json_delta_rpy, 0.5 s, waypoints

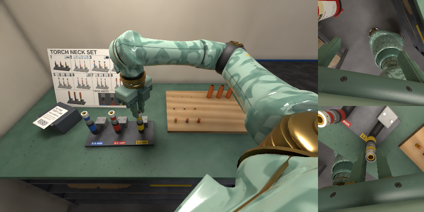R 445 -200 179, 1 0 -100, 25 -97 0, 20. L 383 290 298, 0 0 -100, 0 -100 0, 110. Base. Head -40 44. Camera 157 -53 511, 55 -46 -69, -64 -77 0

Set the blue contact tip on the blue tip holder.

{"right": {"position": {"x": -0.4, "y": 0.3, "z": 1.7}, "rotation": {"roll": 0.0, "pitch": 0.0, "yaw": 0.1}, "grip": 0.28}, "left": {"position": {"x": -0.1, "y": -0.3, "z": 0.1}}, "base": {"forward": 0.0, "left": 0.1, "turn_left": 0.0}}
